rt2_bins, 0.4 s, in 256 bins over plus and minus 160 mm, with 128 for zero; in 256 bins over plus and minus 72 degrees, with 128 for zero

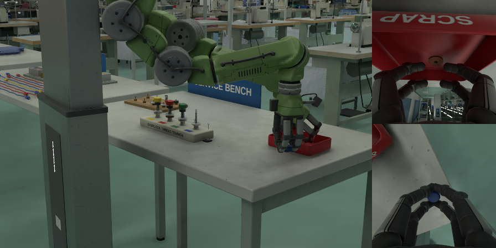R 362 -359 886, 0 0 -100, -30 -95 0, 0, tips 19 -3 146, 18 3 147, -18 3 146, -18 -3 147. L 566 -202 846, 55 12 -83, -23 97 0, 31, tips 18 24 131, 18 -23 131, -18 -19 129, -18 19 130. Base. Camera -567 -1415 1313, 49 84 -25, 86 -50 0

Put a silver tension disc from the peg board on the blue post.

0 128 128 128 128 128 128 255 128 128 128 128 128 128 128 128 128 128 128 128 128 129 144 128 128 128 192 128 128 128 128 128 128 128 125 129 128 130 129 128 128 128
